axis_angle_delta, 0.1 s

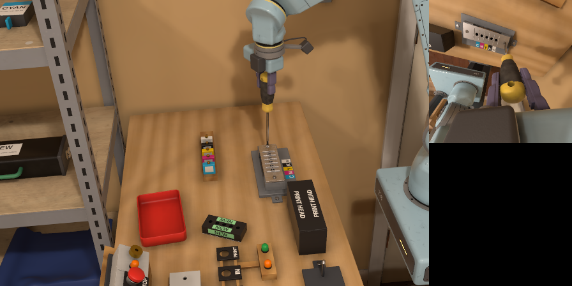R 444 -136 1073, 0 0 -100, 48 -87 0, 31. Base. Camera 592 1047 1755, -1 -82 -57, -100 5 -7

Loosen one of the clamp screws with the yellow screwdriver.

position: -0.5 -0.4 -0.2; rotation: -0.02 0.00 1.00 25.5; gripper: 2.2
base: 0.0 0.0 0.0
